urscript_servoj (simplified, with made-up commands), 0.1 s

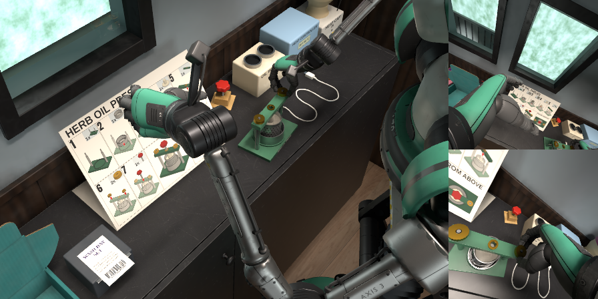R joints 19 97 -65 124 16 -49 108, 317 -436 140, 0 1 -100, 81 -59 0, 22, tips 11 28 124, 24 66 125, 6 66 124, -10 40 62, -21 39 56. L joints 47 29 -16 114 62 -82 70, 493 65 545, 1 -84 -55, -100 -5 6, 96, tips 15 12 123, 21 -106 124, 4 -106 125, -13 -107 122, -28 -104 102. Torso joints 442. Base. Camera 275 698 1150, 12 -65 -75, -98 -19 0
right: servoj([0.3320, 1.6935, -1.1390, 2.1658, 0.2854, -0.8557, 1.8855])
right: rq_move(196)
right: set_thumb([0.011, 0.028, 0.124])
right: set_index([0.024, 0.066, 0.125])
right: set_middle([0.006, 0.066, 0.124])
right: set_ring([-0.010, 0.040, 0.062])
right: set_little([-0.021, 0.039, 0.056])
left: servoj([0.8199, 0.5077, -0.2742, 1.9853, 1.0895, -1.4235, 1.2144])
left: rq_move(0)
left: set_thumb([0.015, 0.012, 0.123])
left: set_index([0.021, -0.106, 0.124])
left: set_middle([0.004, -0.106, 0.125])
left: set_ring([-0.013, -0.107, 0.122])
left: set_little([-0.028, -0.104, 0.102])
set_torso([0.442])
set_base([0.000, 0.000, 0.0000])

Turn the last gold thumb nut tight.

right: servoj([0.3870, 1.5139, -1.0753, 2.1298, 0.4750, -1.3133, 2.1370])
right: rq_move(240)
right: set_thumb([0.018, 0.042, 0.120])
right: set_index([0.023, 0.060, 0.124])
right: set_middle([0.006, 0.063, 0.123])
right: set_ring([-0.010, 0.040, 0.060])
right: set_little([-0.020, 0.040, 0.055])
left: servoj([0.8210, 0.5067, -0.2754, 1.9809, 1.0893, -1.4222, 1.2122])
set_base([0.000, 0.000, 0.0004])
